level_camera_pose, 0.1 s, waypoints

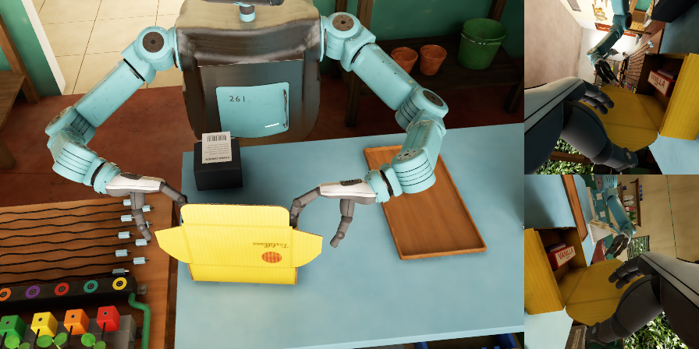R -225 773 589, 40 71 -58, 91 -37 17, 76, tips 15 1 124, 21 92 126, 4 92 125. L 75 773 567, -48 71 -51, 88 38 -30, 76, tips 15 -1 124, 21 -93 125, 4 -92 125. Base. Camera 1796, -3 73 68, 100 4 0
R444693397540571442591463517076t500500500i500500500m500500500 L519693392452571449588538470076t500500500i500500500m500500500 B500500500

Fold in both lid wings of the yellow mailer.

R444693396542569441591463520079t500498500i500502500m500502500 L518693391451570448587537467078 B500500501
